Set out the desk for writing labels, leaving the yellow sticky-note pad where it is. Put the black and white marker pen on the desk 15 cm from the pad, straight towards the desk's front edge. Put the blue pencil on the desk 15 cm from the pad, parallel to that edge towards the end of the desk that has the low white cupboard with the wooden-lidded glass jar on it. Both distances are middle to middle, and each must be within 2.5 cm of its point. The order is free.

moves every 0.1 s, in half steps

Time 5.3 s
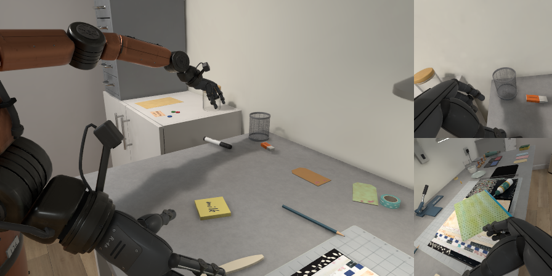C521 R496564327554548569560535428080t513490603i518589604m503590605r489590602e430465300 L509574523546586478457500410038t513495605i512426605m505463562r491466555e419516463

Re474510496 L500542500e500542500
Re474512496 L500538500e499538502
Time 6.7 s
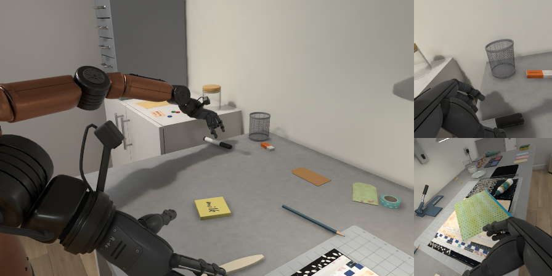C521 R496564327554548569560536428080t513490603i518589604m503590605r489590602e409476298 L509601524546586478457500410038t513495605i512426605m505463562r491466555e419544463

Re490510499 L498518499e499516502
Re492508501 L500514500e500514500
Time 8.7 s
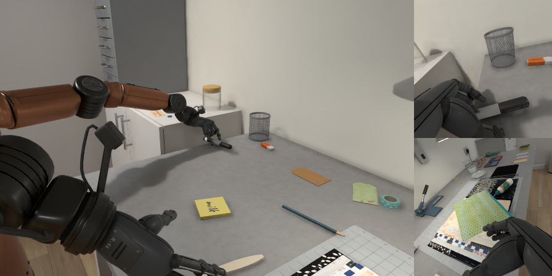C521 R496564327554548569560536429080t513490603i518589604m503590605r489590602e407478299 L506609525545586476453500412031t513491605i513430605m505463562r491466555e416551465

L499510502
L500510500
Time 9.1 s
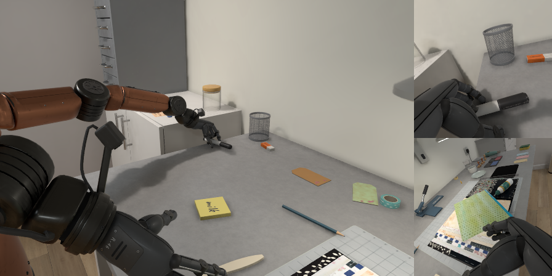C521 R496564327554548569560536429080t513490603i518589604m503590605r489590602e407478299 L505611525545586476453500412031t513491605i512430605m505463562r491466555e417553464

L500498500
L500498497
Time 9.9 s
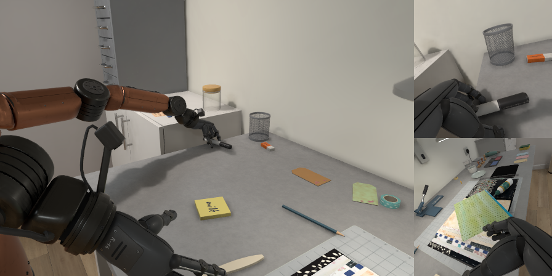C521 R496564327554548569560536429080t513490603i518589604m503590605r489590602e407478299 L505611525545586476453500412031t513491605i512430605m505463562r491466555e417553464

hold
Lt500495500i500505500
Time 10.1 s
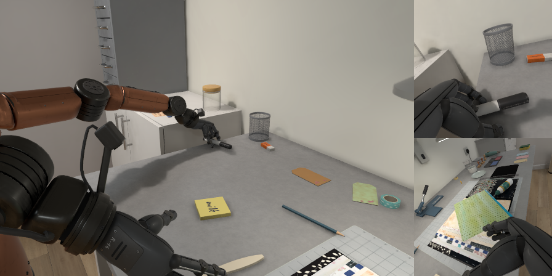C521 R496564327554548569560536429080t513490603i518589604m503590605r489590602e407478299 L505611525545586476453500412026t513488605i513435605m505463562r491466555e417553464

Lt500496500i500505500
Lt500496500i500504500
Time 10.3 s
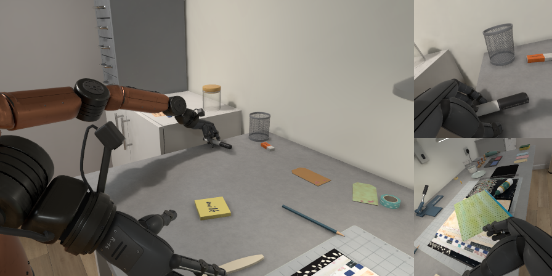C521 R496564327554548569560536429080t513490603i518589604m503590605r489590602e407478299 L505611525545586476453500412022t513485605i513437605m505463562r491466555e417553464

Lt500496500i500504500
Lt500496500i500504500
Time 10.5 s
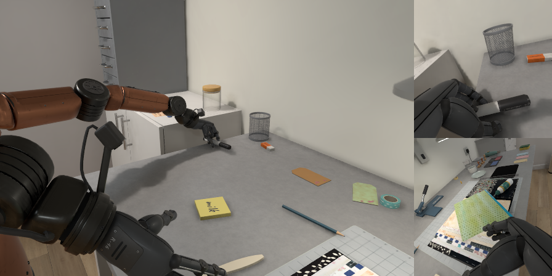C521 R496564327554548569560536429080t513490603i518589604m503590605r489590602e407478299 L505611525545586476453500412019t513483605i513439605m505463562r491466555e416553464

Lt500495500i500504500
Lt500495500i500504500
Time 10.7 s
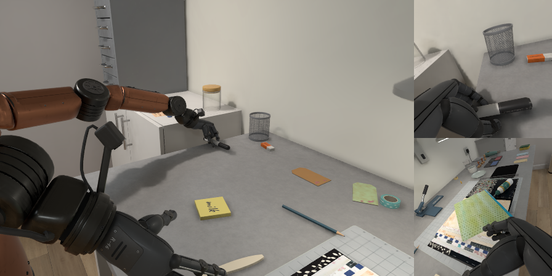C521 R496564327554548569560536429080t513490603i518589604m503590605r489590602e407478299 L505611525545586476453500412015t513480605i513441605m505463562r491466555e416553464

Lt500495500i500504500
Lt499495500i500504500
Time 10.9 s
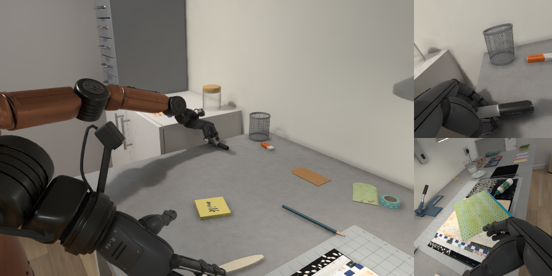C521 R496564327554548569560536429080t513490603i518589604m503590605r489590602e407478299 L505611525545586476453500412011t513477605i513444605m506463562r491466555e416553464

Lt499495500i500504500
Lt499495500i500505500
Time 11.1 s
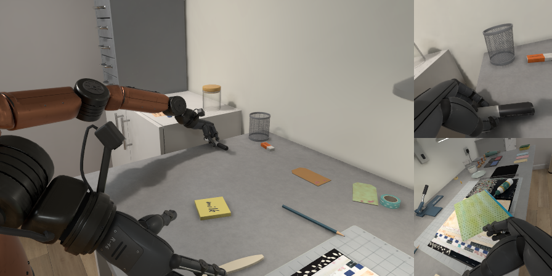C521 R496564327554548569560536429080t513490603i518589604m503590605r489590602e407478299 L505611525545586476453500412008t512475605i513445606m506463562r491466555e416553464

Lt500499500i500501500
Lt501495498i501505498
Lt501491497i501509497m500500497r500500497
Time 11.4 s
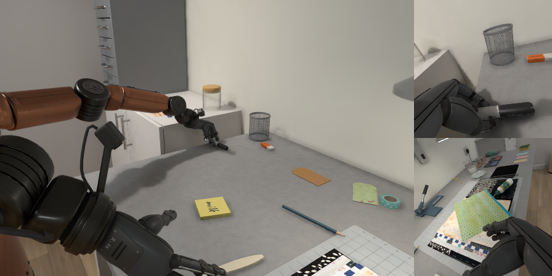C521 R496564327554548569560536429080t513490603i518589604m503590605r489590602e407478299 L505611525545586476453500412008t512475605i513446605m506463562r491466555e416553464

Lt502488496i502511496
Lt501489497
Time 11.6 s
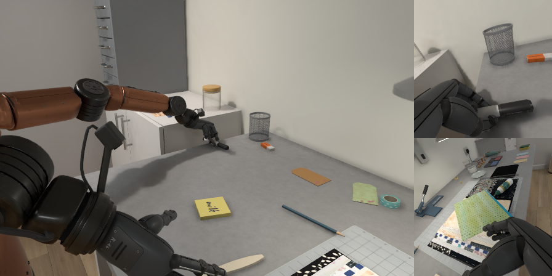C521 R496564327554548569560536429080t513490603i518589604m503590605r489590602e407478299 L505611525545586476453500412006t513474604i513447605m506463560r491466553e416553464

L500494500i502510497m500500497r500500498
L500484497r500500498
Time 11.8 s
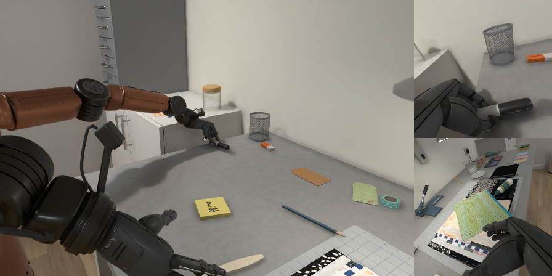C521 R496564327554548569560536428080t513490603i518589604m503590605r489590602e407478299 L505611525545586476453500412006t513474604i513447605m506463559r491466552e416553464

L497472485m500500497r500500498
L490462465m500500497r500500498
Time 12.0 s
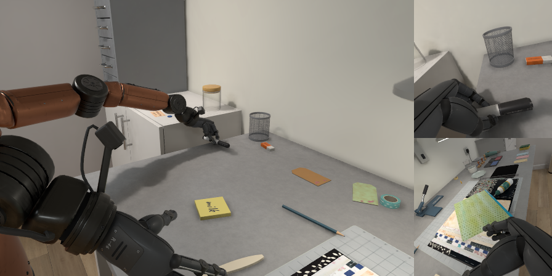C521 R496564327554548569560536429080t513490603i518589604m503590605r489590602e407478299 L506608523545586476453500412006t513473604i514447605m506463557r491466551e415548466

L481460442500504500500
L475464421500510500500m500500498r500499498
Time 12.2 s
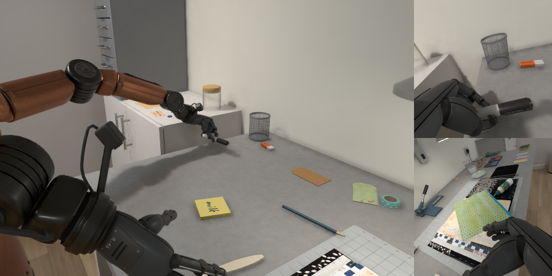C521 R496564327554548569560536429080t513490603i518589604m503590605r489590602e407478299 L504604517545586476452501412006t513473604i514447605m506463555r491466550e410537467

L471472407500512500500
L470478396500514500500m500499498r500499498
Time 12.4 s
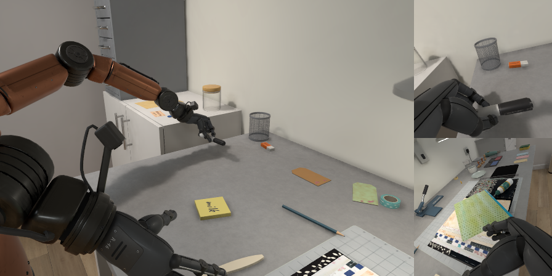C521 R496564327554548569560536428080t513490603i518589604m503590605r489590602e407478299 L501600508545586474448501415006t513473604i514447605m506463554r491465549e407525466

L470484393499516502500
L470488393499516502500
